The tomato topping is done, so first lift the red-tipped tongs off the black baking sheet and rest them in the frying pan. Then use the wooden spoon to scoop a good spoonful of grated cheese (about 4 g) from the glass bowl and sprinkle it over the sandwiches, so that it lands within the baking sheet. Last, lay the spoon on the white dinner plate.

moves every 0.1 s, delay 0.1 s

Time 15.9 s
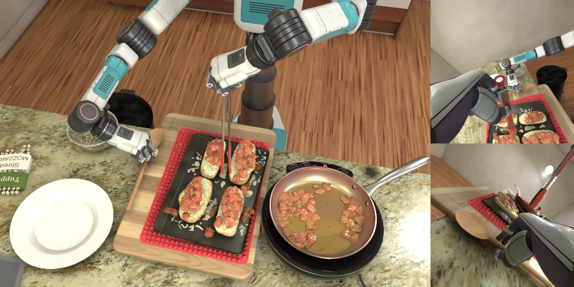C551 R451755447526596495595474482015t515532622i523563623m506562622r491532578l481533571e441708524 L507670432498597524600501504014t515467622i524438623m505438623r492471564l483469556e583647477

Rt500506500i500494499m500496501 L519491484500490500500
L528488477499486500500
Rt500505500m500496500 L533487474499484499500
R500499501t500501499i500501500m500494500 L534490472500483499500e516492503
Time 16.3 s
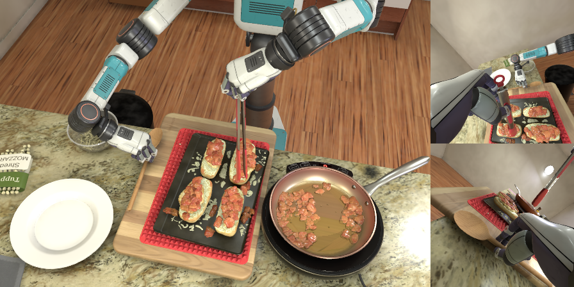C551 R451755447526597495595474482009t515535623i523558622m506559623r491532578l481533571e442708524 L519665422494597522597501524014t515467622i524438623m505439623r492471564l483469556e590645477

Rt501504498i501500500m500498499 L532494472500482500500e517493502
Rt501508497i500497499m500497498r500499498l501500499 L533496472499482500500
Rt502513496i499495499m500495497r500499496l501499496 L534498472499482499500
Rt502515495i498494499m499493497l502499496 L534499471499482499500
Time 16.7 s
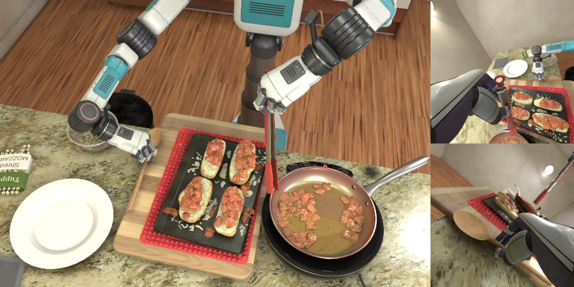C551 R451755447526596495595474482007t515536622i524558622m507558623r492531577l482532569e441708524 L533664409488597520587500550014t515467622i524438623m505439623r492471564l483469556e596644478

Rt501514495r500499496l502499496 L534499472500482500500
Rt501513495i499493498m499493497r500499496l502500496 L535499472500482500500
Rr500499496l501499496 L534499473499483499500
Rr500499496l501499496 L526500479499486499500
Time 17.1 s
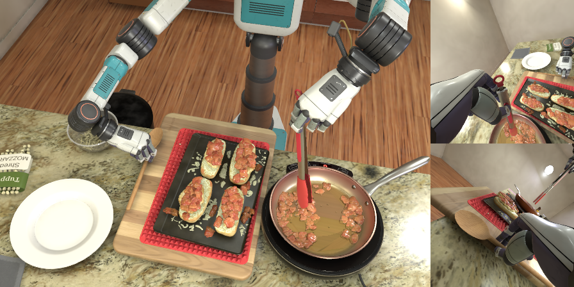C551 R451755447526597495595474482006t515537622i524558622m506558623r492530573l483531564e441708524 L548664396484597516570500572014t515467622i524438623m505439623r492471564l483469556e597644477

Rr500499496l501499496 L518500484499490500500
L516500486500491500500
Rr500499496l500500497 L515502487500492499500e475502501
L512509490499493498500e504503498
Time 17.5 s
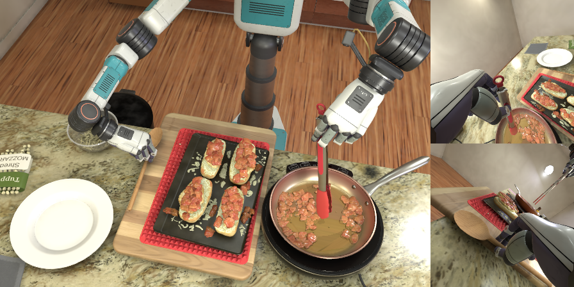C551 R451755447526596495595474482006t515537622i524558622m506558623r492529569l484530559e441708524 L556665389482597513559500581014t515467622i524438623m505439623r492471564l483469556e590645477

Rr500499496 L509516493499494499500e529506497
Rr500500496l500501498 L509519495499495499500e531507498
R500499500 L503521498e526508499
L497523501499500499500
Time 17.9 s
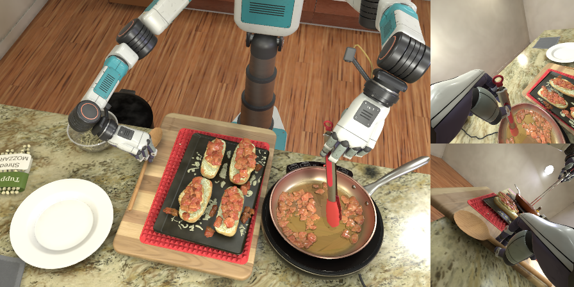C551 R451755447526596495595474482006t515537622i524558622m506558623r492529565l483531557e441708524 L559673386482598511553500585014t515467622i524438623m505439623r492471564l483469556e602648476

L495525506498503497500
L494521511496506496500
L491515517494510494500
L489510521494513493500
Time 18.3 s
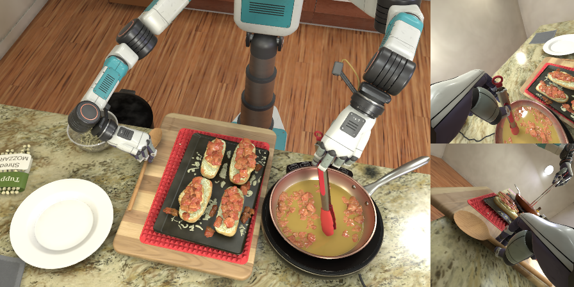C551 R451755447526596495595474482006t515537622i524558622m506558623r492529565l483531556e441708524 L556683391490599507560501580014t515467622i524438623m505439623r492471564l483469556e613651477

L489508522494514493500
L490508524493515493500t500488497e516497505
L494509524493515493500e517497506
R500499500 L498511524493515494500e521499508
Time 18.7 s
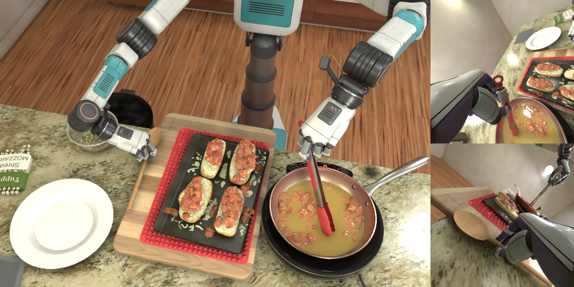C551 R451755447526596495595474482006t515537622i524558622m506558623r492529565l483531556e442708524 L552688401501600497577501564014t515468623i524438623m505439623r492471564l483469556e620650480

R500500500 L503513525493515495500e524503508
L505514526493516495500
R501499500 L507515526492516495500
L510516525492515496500
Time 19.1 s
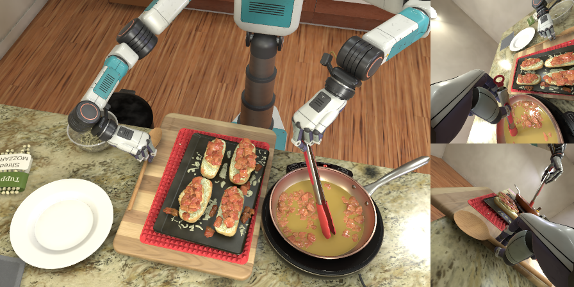C551 R451755447526596495595474482006t515537622i524558622m506558623r492529565l483531556e442708524 L554694411507598484590500544014t515468623i524438623m505439623r492471564l483469556e632652484

R500499501 L513516524493516497500
R500499502 L517517523493516498500
L520519522493516498500
L522521521492516498500t499488496i499505499m501507497e528513518
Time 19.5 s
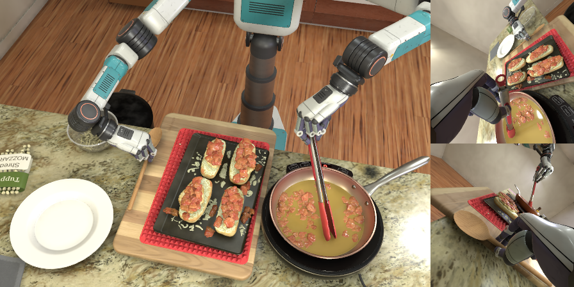C551 R451755447526596495595474482006t515537622i524558622m506558623r492529565l483531556e441708525 L561702421506595470598501520014t515468623i524438623m505439623r492471564l483469556e644658490

L525524520492516499500
Rt500513495r500500498 L528526518492515499500
L528530517492514500500
L524531516492512500500
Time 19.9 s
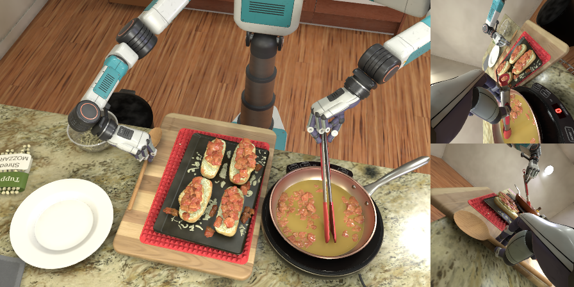C551 R451755447526596495595474482006t514537622i524558622m506558623r492529564l483531556e441708524 L572714429498590457600501497014t515468623i523439623m507439623r492471564l483469556e657666500

L515532515492508500500
L506531513493503500500
L502525510495500500500
L501517507497500501500
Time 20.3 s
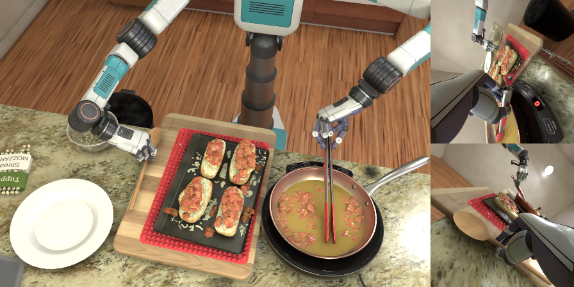C551 R451755447526596495595474482006t514537622i524558622m506558623r492529564l483531556e441708525 L577727434495585448600500490014t514468623i523439623m507439622r492471564l483469556e663672507

L500509504
hold
Lt501487495i500504499
hold
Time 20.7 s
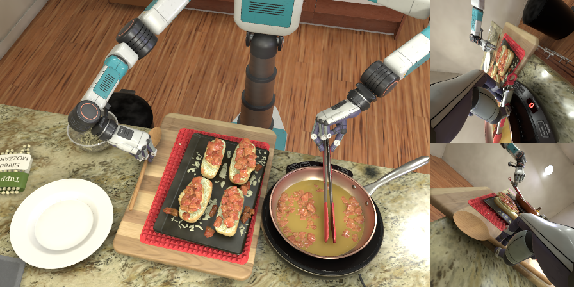C551 R451755447526596495595474482006t514537622i524558622m506558623r492529564l483531556e441708524 L576729435494584447600500490014t514468623i523439623m507439622r492471564l483469556e664673508

Rt502514494i499493498m500492496l501500501 L500500500t501490496i500503499m499505498
Rt503522490i498489496m499488494l501500502 Lt500496499i500501500m500502499r500500499
Rt503526488i497487496m499486493 Lt500500501i499500500m500499500r500500501
Rl501500501 Lt500501500i499499500r499500500
